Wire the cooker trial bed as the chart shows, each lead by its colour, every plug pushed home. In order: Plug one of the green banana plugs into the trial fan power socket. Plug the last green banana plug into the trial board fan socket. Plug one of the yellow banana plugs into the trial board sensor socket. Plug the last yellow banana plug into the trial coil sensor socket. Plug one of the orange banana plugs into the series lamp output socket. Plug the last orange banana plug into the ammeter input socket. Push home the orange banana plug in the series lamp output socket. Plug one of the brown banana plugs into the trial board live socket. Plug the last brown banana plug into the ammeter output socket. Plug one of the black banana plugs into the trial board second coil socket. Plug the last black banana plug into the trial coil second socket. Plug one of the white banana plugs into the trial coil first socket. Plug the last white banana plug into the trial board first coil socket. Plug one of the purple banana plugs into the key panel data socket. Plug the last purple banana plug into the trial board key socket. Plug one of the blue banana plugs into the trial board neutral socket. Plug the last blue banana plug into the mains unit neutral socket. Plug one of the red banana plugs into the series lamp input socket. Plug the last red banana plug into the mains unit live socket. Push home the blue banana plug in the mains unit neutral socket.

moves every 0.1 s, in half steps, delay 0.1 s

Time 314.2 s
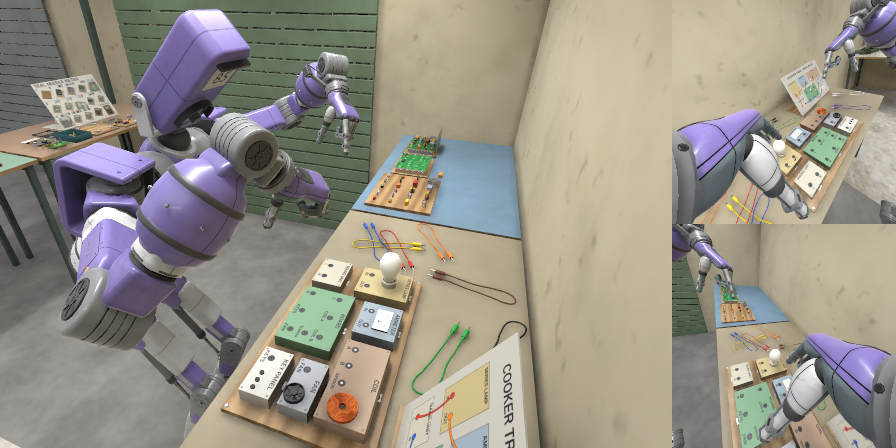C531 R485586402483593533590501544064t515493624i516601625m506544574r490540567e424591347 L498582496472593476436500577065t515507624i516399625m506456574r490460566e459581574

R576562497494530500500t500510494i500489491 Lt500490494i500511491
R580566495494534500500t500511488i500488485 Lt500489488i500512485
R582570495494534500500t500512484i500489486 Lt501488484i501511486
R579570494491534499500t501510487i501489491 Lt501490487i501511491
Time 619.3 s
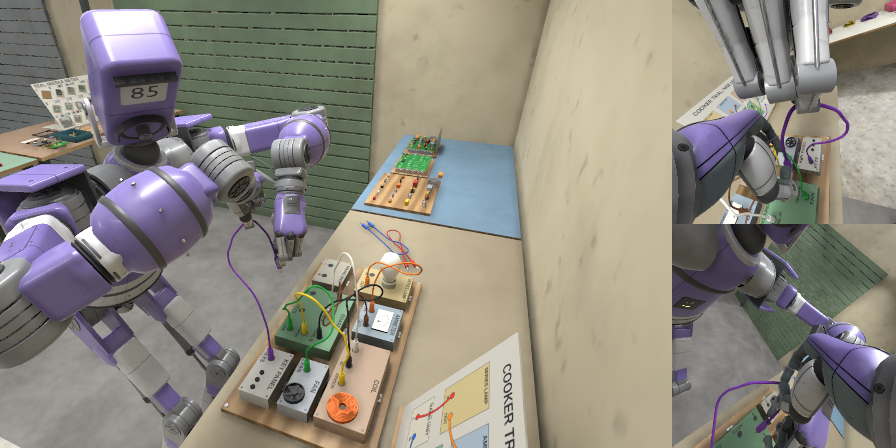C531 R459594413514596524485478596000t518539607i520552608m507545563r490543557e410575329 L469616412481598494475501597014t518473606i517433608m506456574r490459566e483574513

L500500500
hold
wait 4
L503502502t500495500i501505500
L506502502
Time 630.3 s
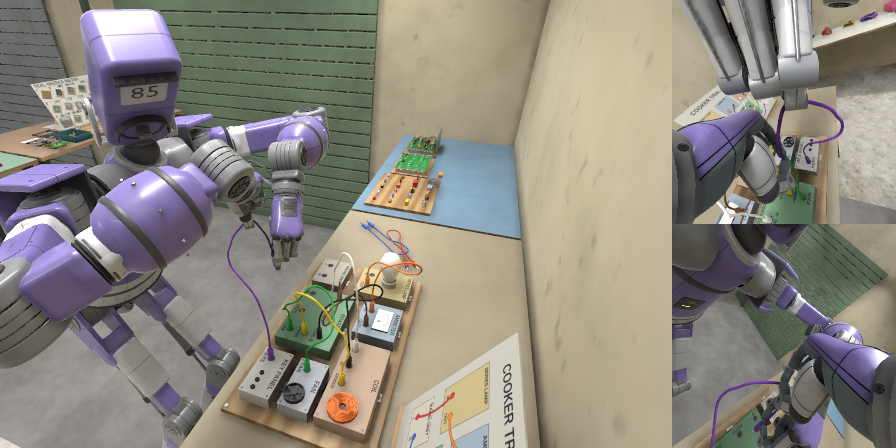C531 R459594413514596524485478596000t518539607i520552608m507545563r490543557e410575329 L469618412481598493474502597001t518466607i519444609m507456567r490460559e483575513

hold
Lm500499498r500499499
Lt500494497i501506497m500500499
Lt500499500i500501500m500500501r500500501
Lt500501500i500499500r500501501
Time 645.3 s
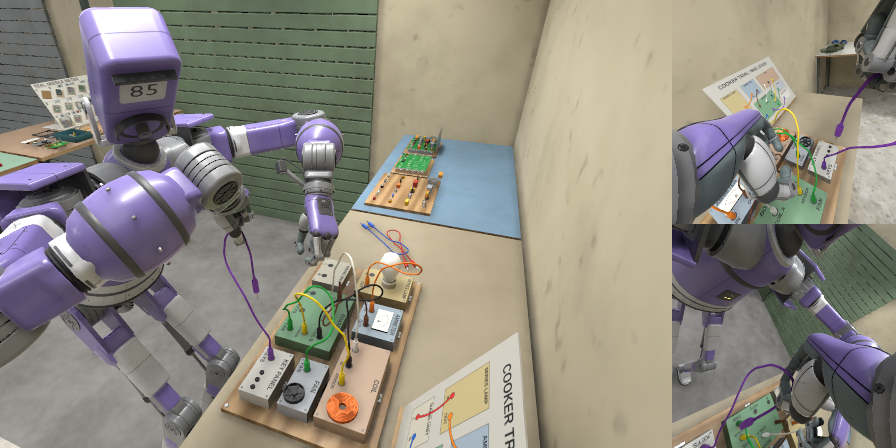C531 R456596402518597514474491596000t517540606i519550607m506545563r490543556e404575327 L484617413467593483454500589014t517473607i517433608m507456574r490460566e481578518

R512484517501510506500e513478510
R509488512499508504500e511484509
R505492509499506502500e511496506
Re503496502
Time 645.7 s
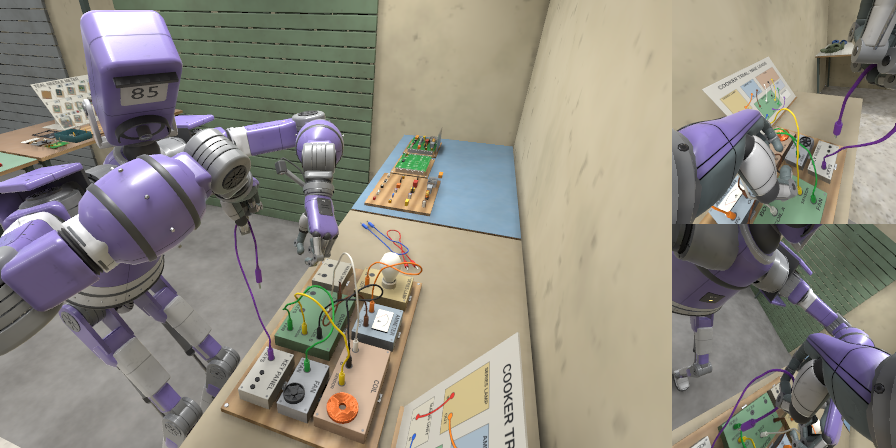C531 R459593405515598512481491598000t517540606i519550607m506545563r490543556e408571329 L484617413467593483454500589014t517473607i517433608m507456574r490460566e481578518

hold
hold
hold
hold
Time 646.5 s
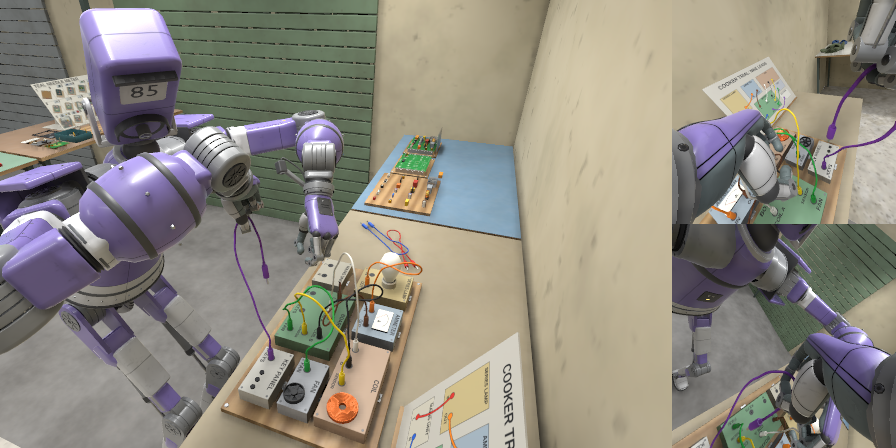C531 R459593406516598512482491598000t517540606i519550607m506545563r490543556e408570329 L484617413467593483454500589014t517473607i517433608m507456574r490460566e481578518

hold
hold
hold
hold
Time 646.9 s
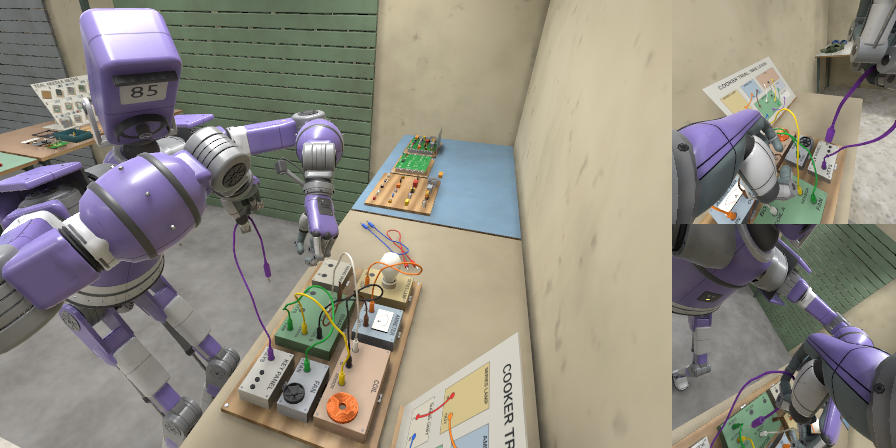C531 R459593406516598512482491598000t517540606i519550607m506545563r490543556e408571329 L484617413467593483454500589014t517473607i517433608m507456574r490460566e481578518

hold
hold
hold
hold
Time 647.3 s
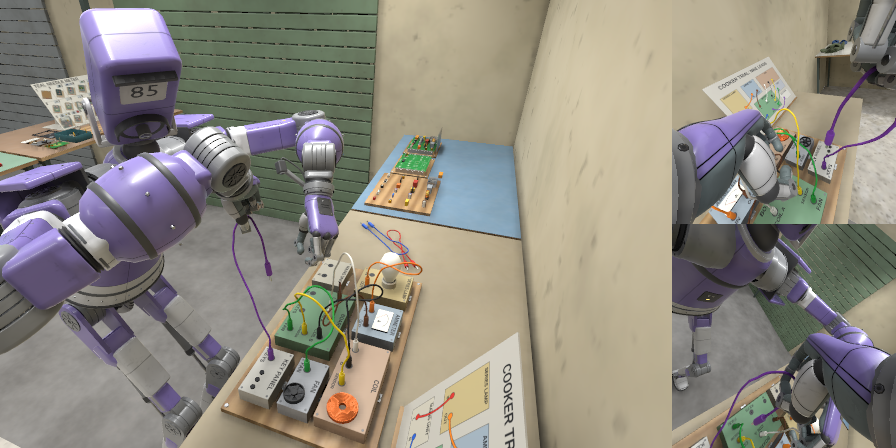C531 R459593406516598512482491598000t517540606i519550607m506545563r490543556e408571329 L484617413467593483454500589014t517473607i517433608m507456574r490460566e481578518

hold
hold
hold
hold
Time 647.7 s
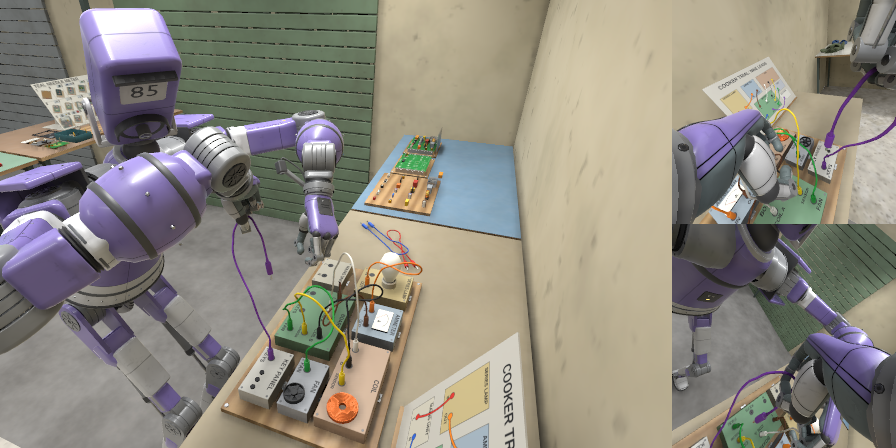C531 R459593406516598512482491598000t517540606i519550607m506545563r490543556e408571329 L484617413467593483454500589014t517473607i517433608m507456574r490460566e481578518

hold
hold
hold
hold
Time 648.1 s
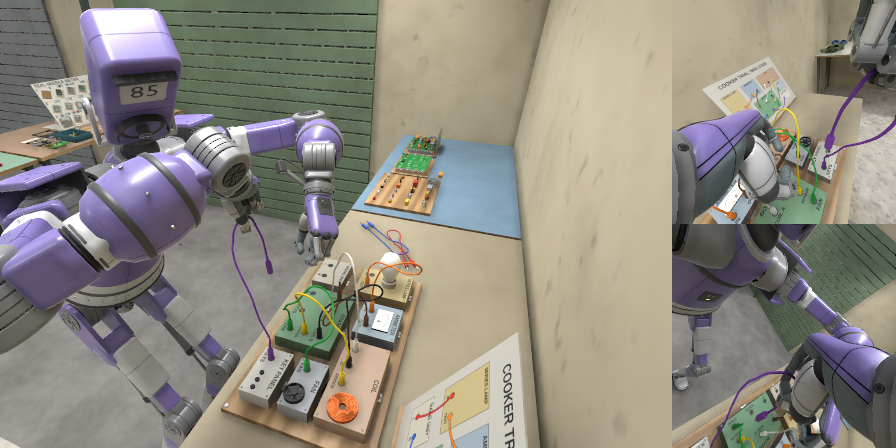C531 R459593406516598512482491598000t517540606i519550607m506545563r490543556e408571329 L484617413467593483454500589014t517473607i517433608m507456574r490460566e481578518

hold
hold
hold
hold
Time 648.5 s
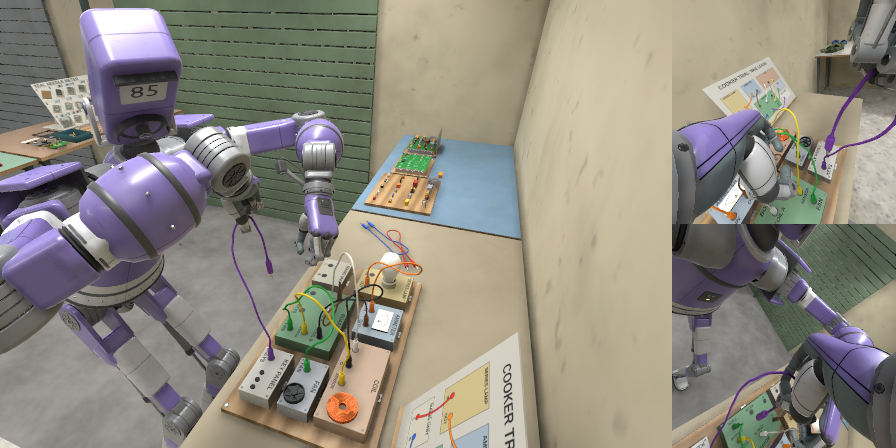C531 R459593406516598512482491598000t517540606i519550607m506545563r490543556e408571329 L484617413467593483454500589014t517473607i517433608m507456574r490460566e481578518

hold
hold
hold
hold
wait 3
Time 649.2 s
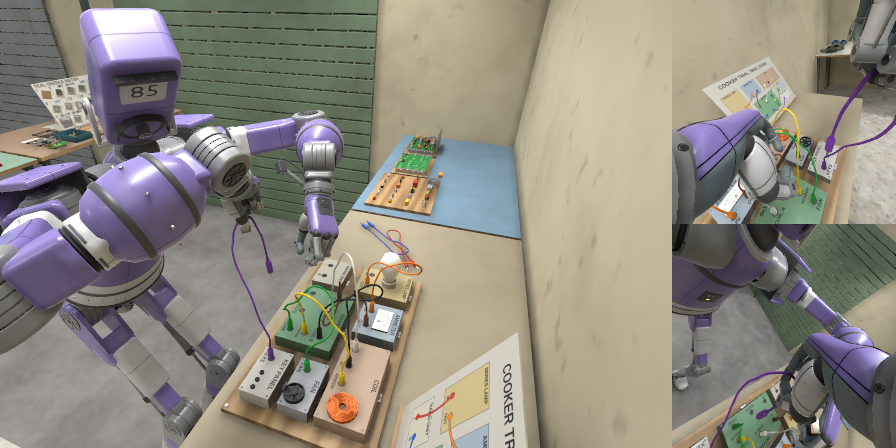C531 R459593406516598512482491598000t517540606i519550607m506545563r490543556e408571329 L484617413467593483454500589014t517473607i517433608m507456574r490460566e481578518

hold
hold
hold
hold
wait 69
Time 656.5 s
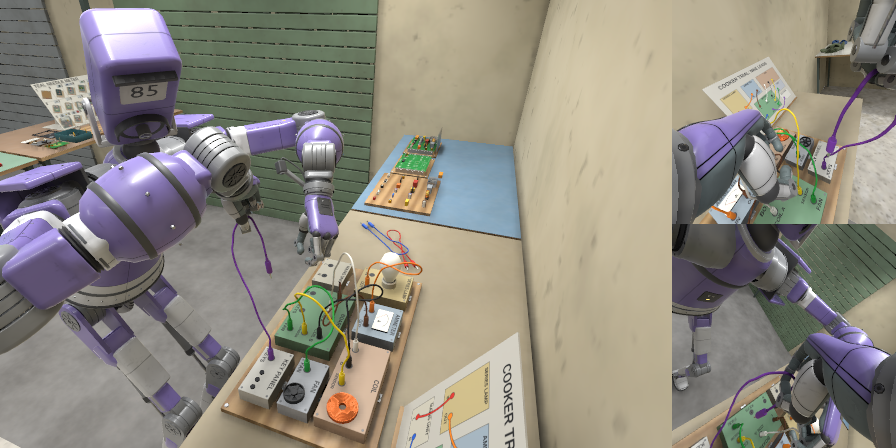C531 R459593406516598512482491598000t517540606i519550607m506545563r490543556e408571329 L484617413467593483454500589014t517473607i517433608m507456574r490460566e481578518

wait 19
L492496494500508497500
L483492486502516494500
L475488480503520492500
L470486476502524491500
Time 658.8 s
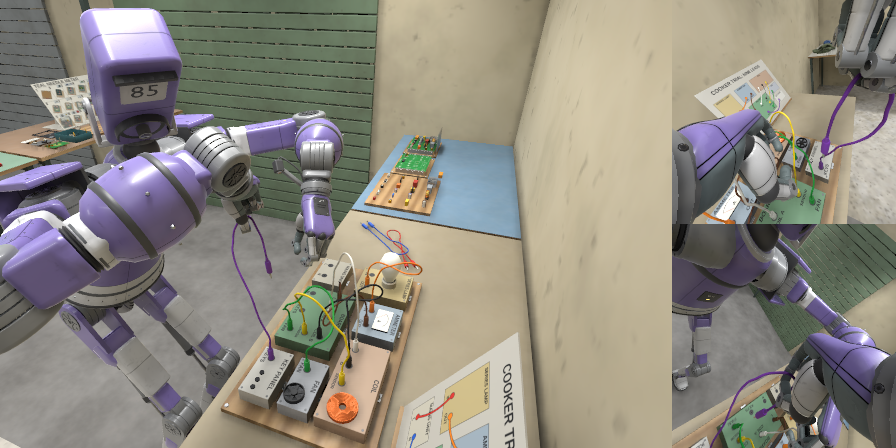C531 R459593406516598512482491598000t517540606i519550607m506545563r490543556e408571329 L480616411469594487463500593014t517473607i517433608m507456574r490460566e483577514

L469488478502524491500
L468490480503520492500
L464494481501514496500e505484478
L458498485501508498500
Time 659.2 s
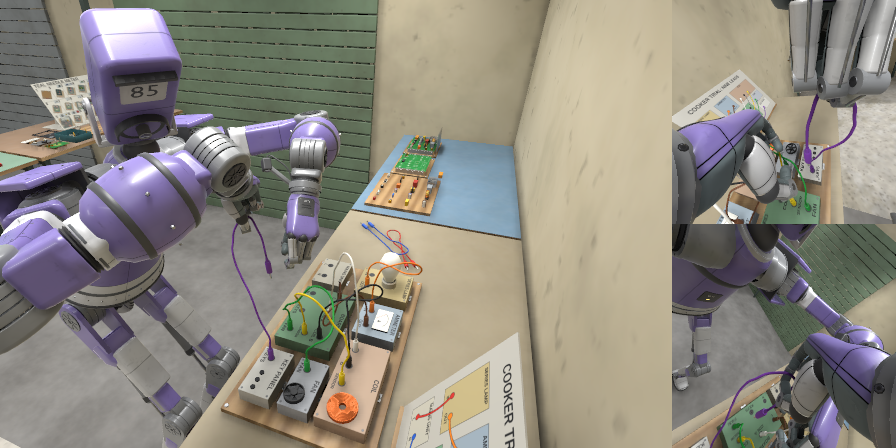C531 R459593406516598512482491598000t517540606i519550607m506545563r490543556e408571329 L474614407472596493477501597014t517473607i517433608m507456574r490460566e484576509

L459502491
L468502492
L481504495
hold
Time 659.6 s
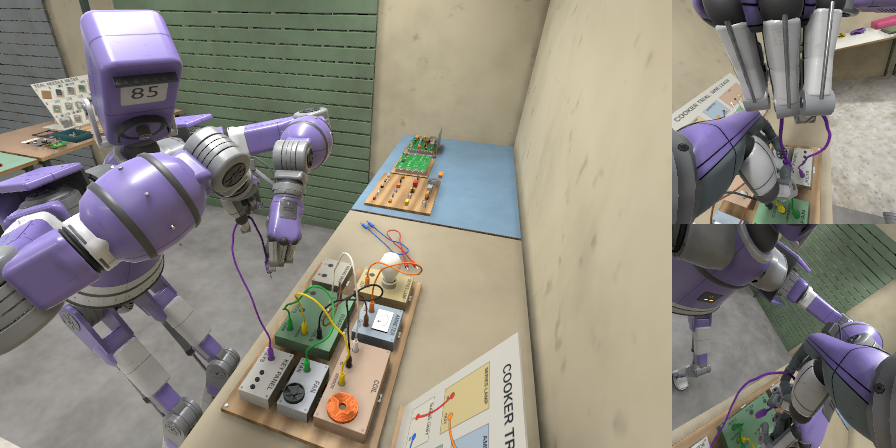C531 R459593406516598512482491598000t517540606i519550607m506545563r490543556e408571329 L466614405472596494479500598014t517473607i517433608m507456574r490460566e484573506

hold
L500500500
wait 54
Lt500498499i500501500
Lt500495499i501505500
Lt500495500
Li500505500
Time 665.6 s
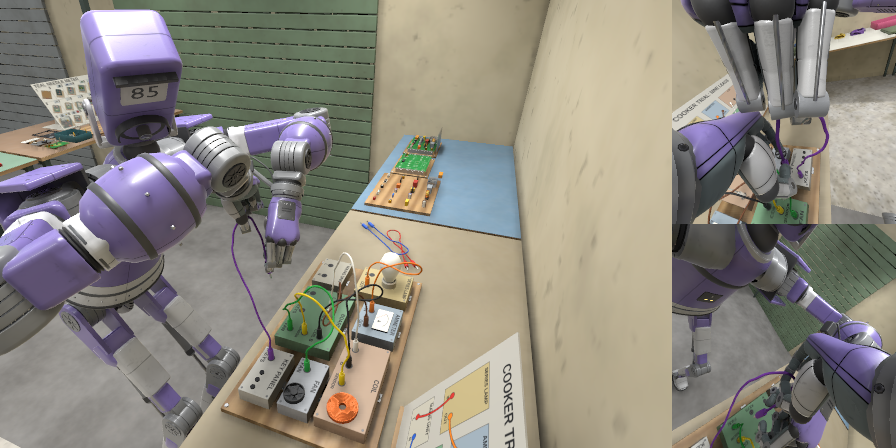C531 R459593406516598512482491598000t517540606i519550607m506545563r490543556e408571329 L466614405472596494479500598008t517469606i518437608m507456574r490460566e484574506

Li500505500
Lt500499500i500505500
Lt500498500i501505500
Lt500497500i501505500
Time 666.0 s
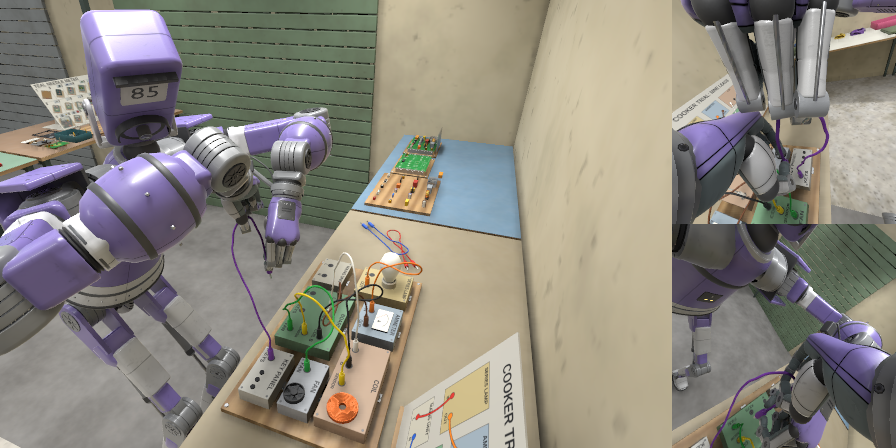C531 R459593406516598512482491598000t517540606i519550607m506545563r490543556e408571329 L466614405472596494479500598003t517467607i518442608m507456574r490460566e484574506

Lt500497500i501505500
Lt500497500i500505500
Lt500497500i500504500
Lt500501499i500501499
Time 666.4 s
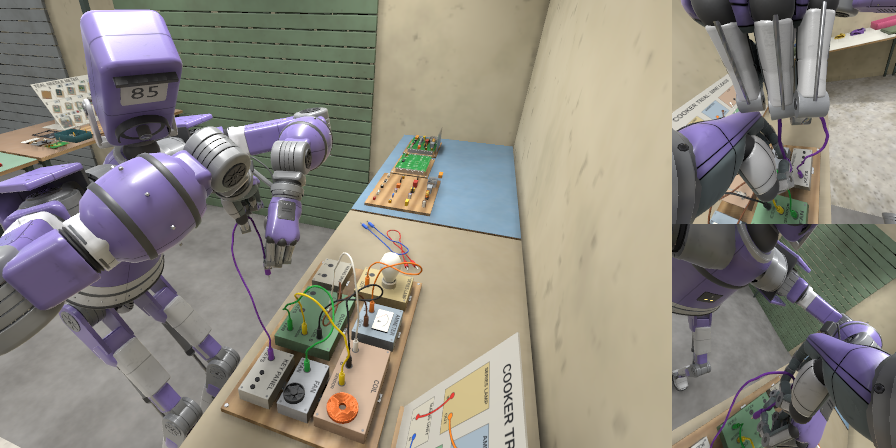C531 R459593406516598512482491598000t517540606i519550607m506545563r490543556e408571329 L466614405472596494479500598000t517464607i519447608m507456574r490460566e484574506

Lt501496497i501504497m500500499r500500499
Lt501492495i502508495m500500497r500500497
Lt501491495i502509495
Lt501491496m500500497r500500497
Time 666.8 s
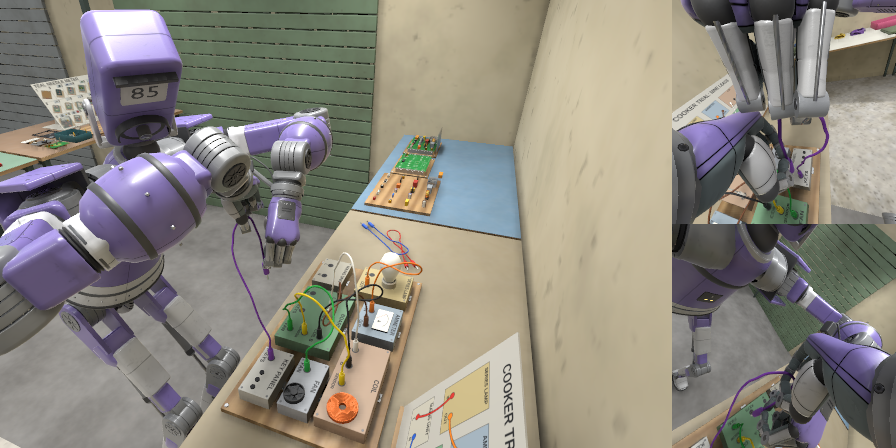C531 R459593406516598512482491598000t517540606i519550607m506545563r490543556e408571329 L466614405472596494479500598000t518464606i521448608m507456572r490460564e484574506

Lt501496499i500504498m500500497r500500497
Lt501496499m500500497
Lt501495498i501504498m500500497r500499497
Lt501493497i501505497m500500497r500499497
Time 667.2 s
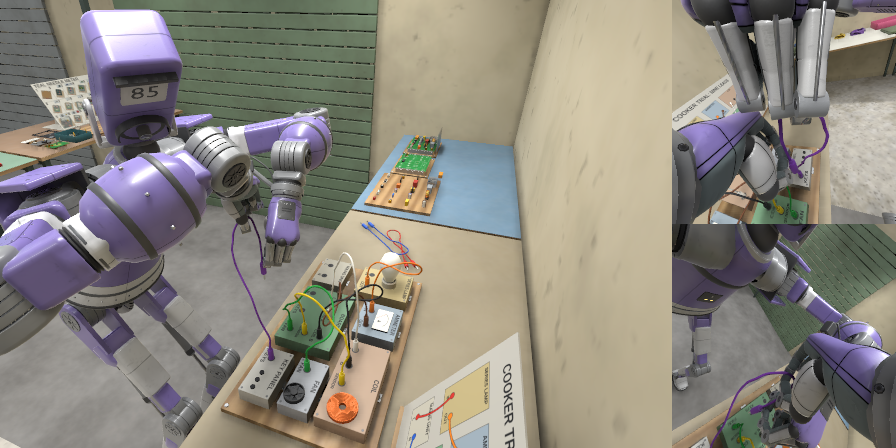C531 R459593406516598512482491598000t517540606i519550607m506545563r490543556e408571329 L466614405472596494479500598000t518461605i520451607m507456568r490460561e484574506

Lt501494497m500500497
Lt501495498i499503498m500500497r500499497
Lt501495498i497503499m500500497
Lt500496498i497502499m500499498
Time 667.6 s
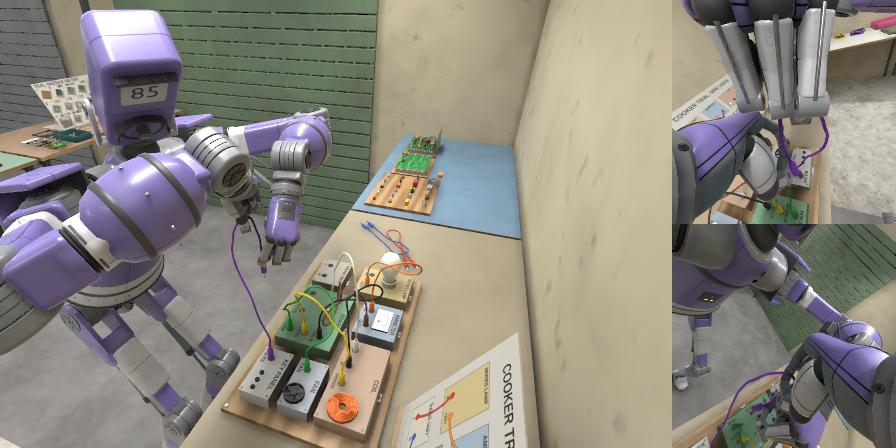C531 R459593406516598512482491598000t517540606i519550607m506545563r490543556e408571329 L466614405472596494479500598000t517461605i522451607m507456565r490458557e484574506

Lt501495498i500504498r500499499
Lt501494497m500499499
Lt501493497i501505497
Lt501492496i500506496
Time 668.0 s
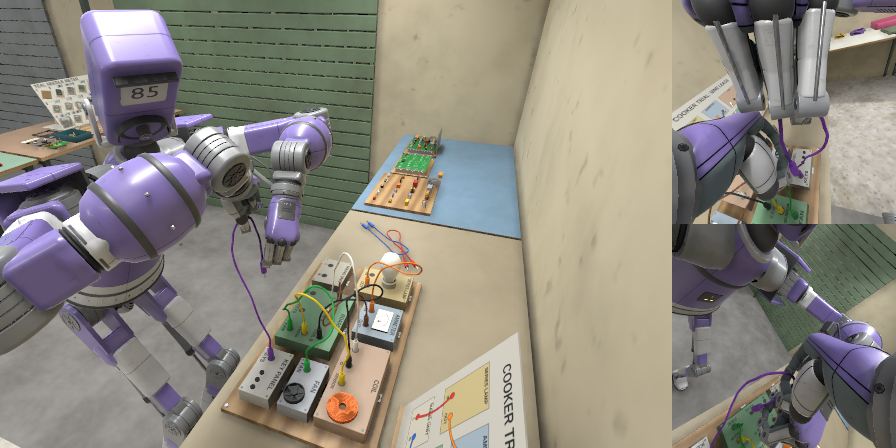C531 R459593406516598512482491598000t517540606i519550607m506545563r490543556e408571329 L466614405472596494479500598000t517461606i521450607m507455563r490457556e484574506

Li500507495
Lt501496498i499504498m500499498r500499498
Lt501500499i499500499m499500500r500499500
Lm500501503r500501502
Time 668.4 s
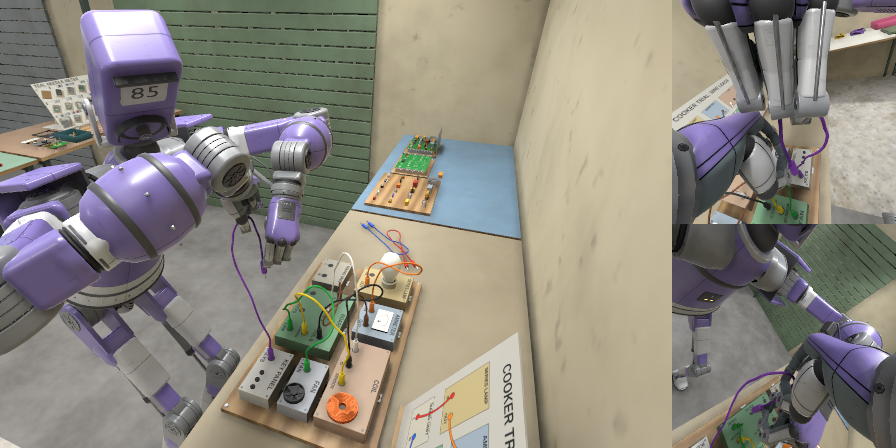C531 R459593406516598512482491598000t517540606i519550607m506545563r490543556e408571329 L466614405472596494479500598000t516460606i519450607m507454561r490457555e484574506

Lm500501505r500502504
Lm500501504r500502504
Li500501500m500500503
Lr500500502
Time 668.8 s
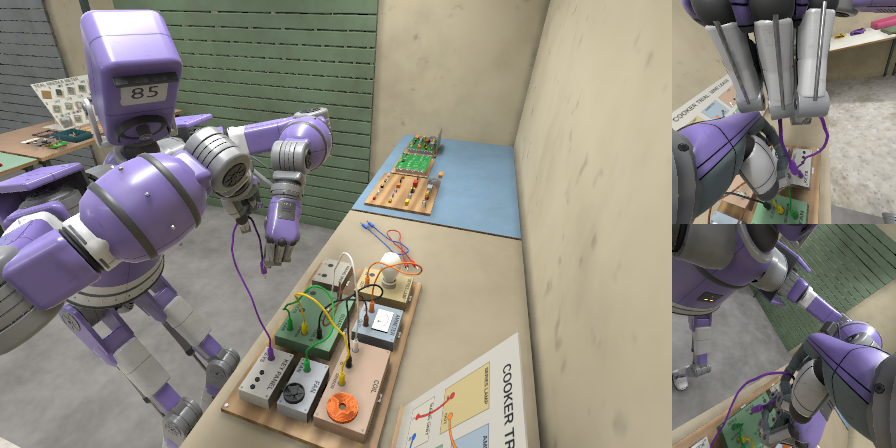C531 R459593406516598512482491598000t517540606i519550607m506545563r490543556e408571329 L466614405472596494479500598000t517461605i520449607m506456566r490459559e484574506

Lm500500501
Lt500501500i500498500m500500502r500500502
Lt500507502i499490501m500501504r500501504
Lt500512501i498485500m500500506r500501505
Lt500511501i498486500m500500505r500501504
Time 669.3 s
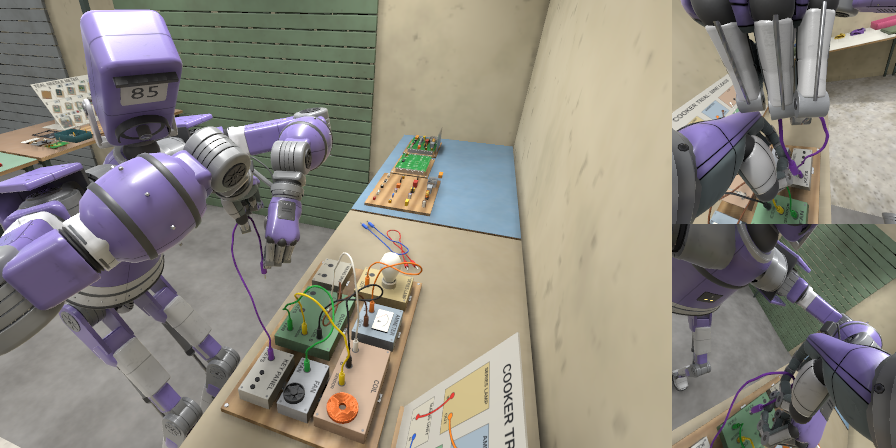C531 R459593406516598512482491598000t517540606i519550607m506545563r490543556e408571329 L466614405472596494479500598000t517463606i520446608m506456569r490459562e484574506

Lt500507501
Lt500502500i499497500r500500501
hold
hold
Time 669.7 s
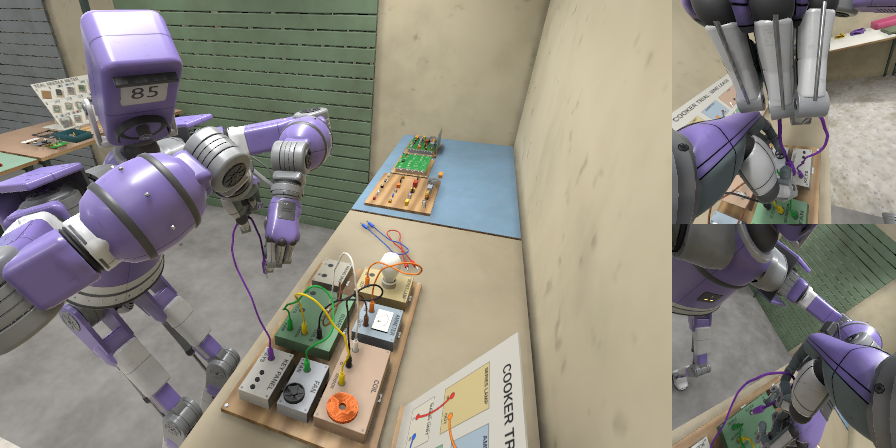C531 R459593406516598512482491598000t517540606i519550607m506545563r490543556e408571329 L466614405472596494479500598014t517473607i518432608m506456574r490460566e484574506

hold
hold
hold
hold
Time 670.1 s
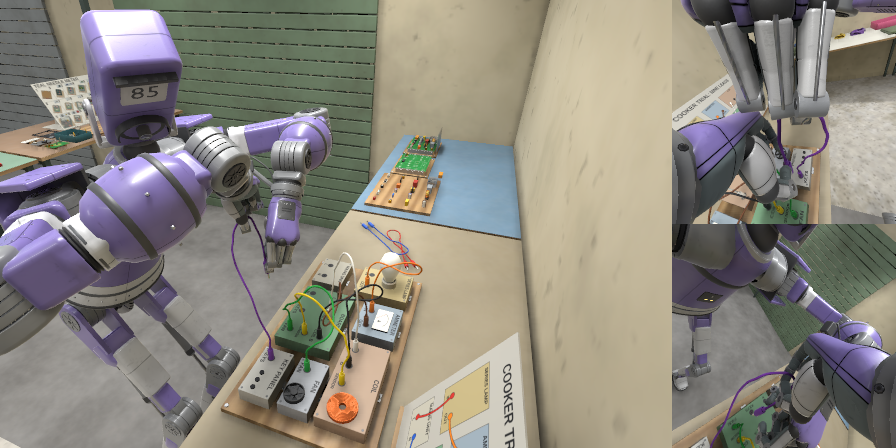C531 R459593406516598512482491598000t517540606i519550607m506545563r490543556e408571329 L466614405472596494479500598014t517473607i517433608m506456574r490460566e484574506

hold
hold
hold
hold
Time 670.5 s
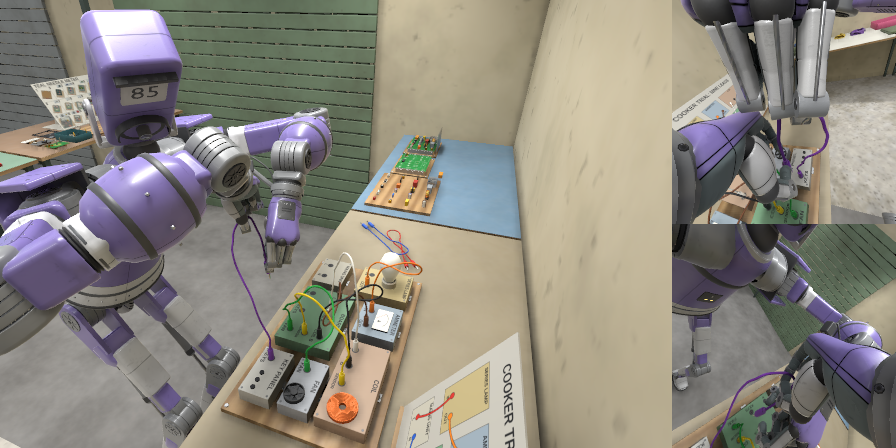C531 R459593406516598512482491598000t517540606i519550607m506545563r490543556e408571329 L466614405472596494479500598014t517473607i517433608m506456574r490460566e484574506

hold
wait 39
L499502502t500496499i500503500
L496504502t500495499i500505500
Lt500495500
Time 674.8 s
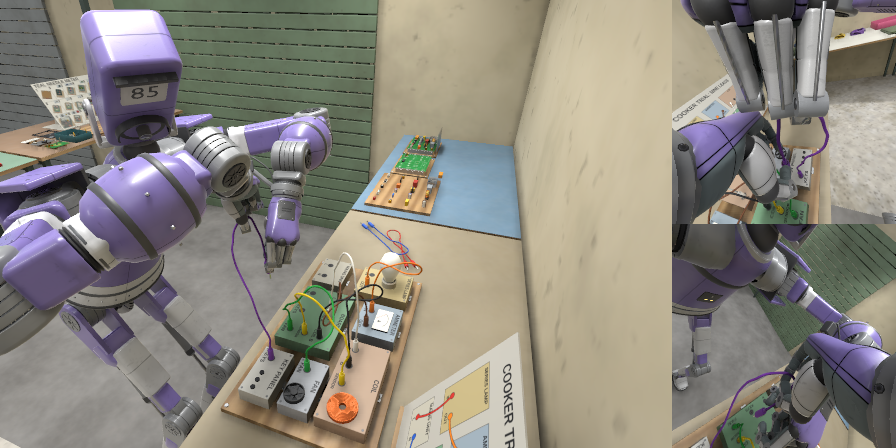C531 R459593406516598512482491598000t517540606i519550607m506545563r490543556e408571329 L466614405472596494479500598013t517473607i517433608m506456574r490460566e484574506

Li500505500
Li500505500
Lt500499500i500505500
Lt500498500i500505500
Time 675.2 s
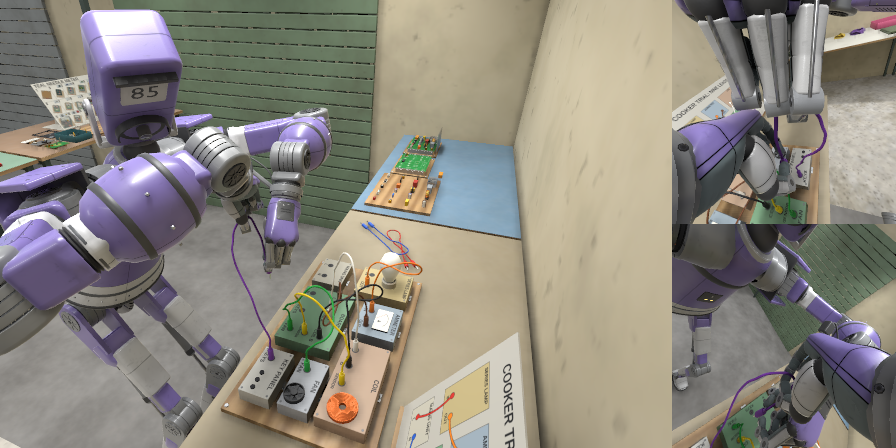C531 R459593406516598512482491598000t517540606i519550607m506545563r490543556e408571329 L466615405472596494479500598005t517468607i518439608m506456574r490460566e484574506

Lt500497500i500505500
Lt500497500i500505500
Lt500500499i500501500
Lt501497497i501504497m500500499r500500499
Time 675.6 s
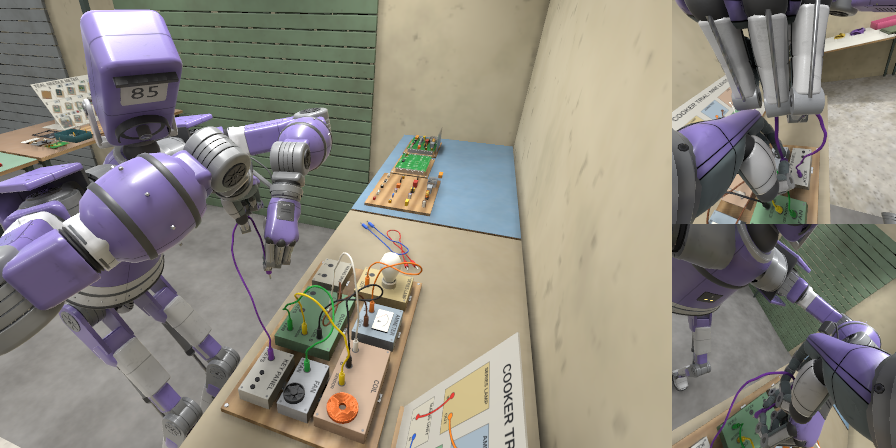C531 R459593406516598512482491598000t517540606i519550607m506545563r490543556e408571329 L466615405472596494479500598001t517466607i518444609m506456574r490460566e484574506

Lt501493496i501507495m500500497r500500497
Lt501490495i502509494
Lm500500497r500500497
Lt501489494i502510494m500500497r500500497
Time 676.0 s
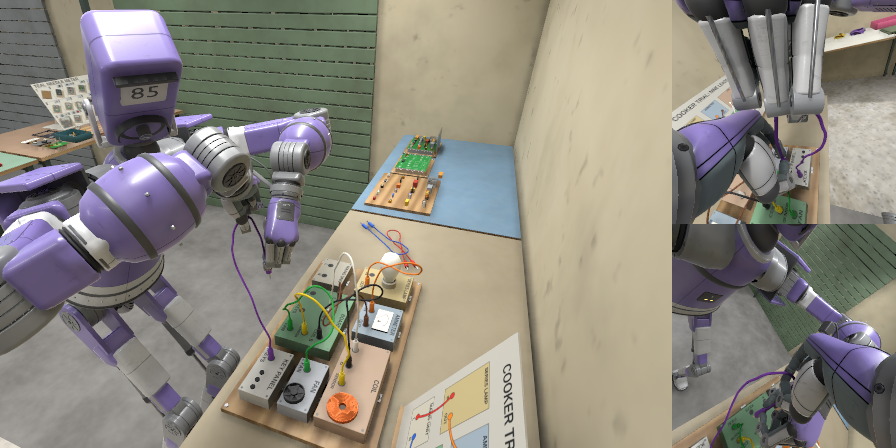C531 R459593406516598512482491598000t517540606i519550607m506545563r490543556e408571329 L466615405472596494479500598001t518466607i519444608m507456572r490460563e484574506

Lm500500497
Lm500500497r500499497
hold
Lm500500497r500499497
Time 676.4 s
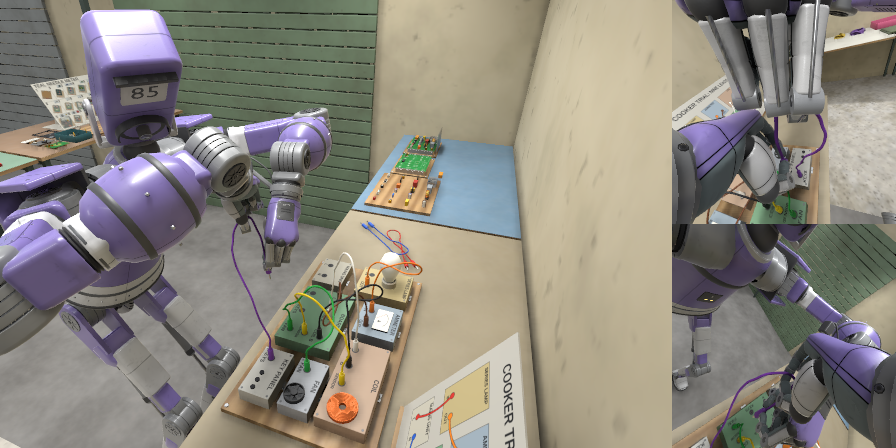C531 R459593406516598512482491598000t517540606i519550607m506545563r490543556e408571329 L466615405472596494479500598001t518466607i519444608m507456568r490459560e484574506

hold
Lm500500497r500499498
hold
hold
Lm500499498r500499499
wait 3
